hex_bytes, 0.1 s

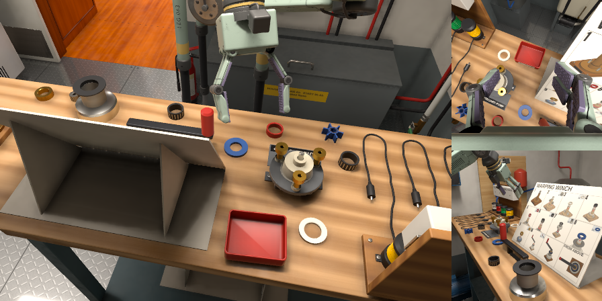R 54 367 394, 13 79 -60, -98 0 -22, 90. Base. Camera 587, 1 77 64, 100 -2 0

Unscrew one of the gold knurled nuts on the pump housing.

7C46E988A83F8607B1400800800800
